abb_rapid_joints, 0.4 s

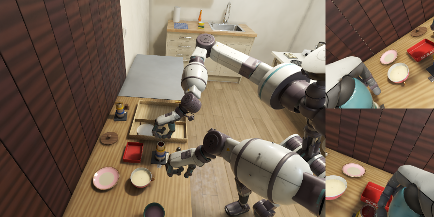R joints -39 119 51 126 38 -60 111, 699 -255 147, 19 18 -96, 92 -37 11, 0, tips 24 47 133, 28 67 135, 9 55 92. L joints 140 35 -117 116 63 -54 74, 707 10 201, 0 0 -100, -94 34 0, 27, tips 21 -25 153, 22 -91 155, 9 -54 92. Torso joints 426. Camera 936 414 900, -26 -75 -61, -95 30 4
T_ROB_R: MoveAbsJ [-38.9,118.7,51.0,126.5,37.7,-59.5,110.6], vmax, fine, tool0;
T_ROB_R: g_MoveTo 0.0;
T_ROB_R: Set_thumb [24.2,47.1,132.9];
T_ROB_R: Set_index [27.9,67.0,134.8];
T_ROB_R: Set_middle [8.7,54.6,91.6];
T_ROB_L: MoveAbsJ [140.2,35.4,-116.7,116.1,62.7,-53.7,73.5], vmax, fine, tool0;
T_ROB_L: g_MoveTo 27.5;
T_ROB_L: Set_thumb [21.5,-24.8,153.2];
T_ROB_L: Set_index [21.8,-91.3,154.6];
T_ROB_L: Set_middle [8.8,-53.9,92.5];
Set_torso [426.0];

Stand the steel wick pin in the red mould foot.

T_ROB_R: MoveAbsJ [-38.5,119.9,50.9,126.2,38.9,-60.8,109.9], vmax, fine, tool0;
T_ROB_R: g_MoveTo 0.1;
T_ROB_R: Set_thumb [25.3,53.7,129.8];
T_ROB_R: Set_index [29.1,60.5,131.7];
T_ROB_R: Set_middle [8.7,53.8,85.2];
T_ROB_L: MoveAbsJ [140.1,35.4,-116.8,116.1,62.7,-53.7,73.5], vmax, fine, tool0;
T_ROB_L: g_MoveTo 27.2;
T_ROB_L: Set_thumb [21.4,-24.5,153.2];
T_ROB_L: Set_index [21.7,-91.0,154.6];
T_ROB_L: Set_middle [8.7,-54.8,92.4];
